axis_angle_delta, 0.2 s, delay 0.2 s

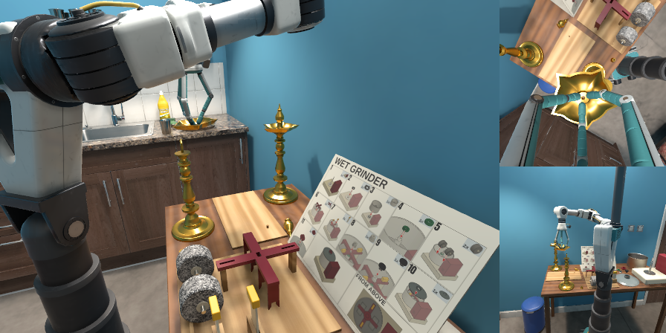R 426 -102 356, 1 0 -100, -66 75 -1, 14, tips 0 -11 197, 13 7 199, -12 6 199. Base. Camera -297 -559 509, 87 34 -35, 34 -94 -5

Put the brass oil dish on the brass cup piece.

position: -6.1 1.9 -0.6; rotation: 0.02 0.14 -0.99 3.1; gripper: 1.3; thumb: 0.0 1.8 -0.7; index: -2.7 -1.5 -1.2; middle: 2.7 -1.4 -1.2
base: 0.0 0.0 0.0
